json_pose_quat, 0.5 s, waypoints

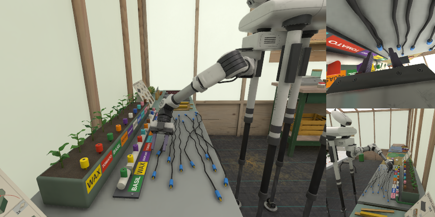R 715 324 32, 14 69 -71, -98 20 0, 45. Base. Camera 630 975 413, 9 -96 -28, -100 -8 -2
{"arm": {"position": [0.715, 0.324, 0.032], "rotation": [0.294, -0.585, 0.716, 0.241], "gripper": 0.045}, "base": [0.000, 0.000, 0.000]}

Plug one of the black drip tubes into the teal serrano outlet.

{"arm": {"position": [0.721, 0.323, 0.024], "gripper": 0.021}}
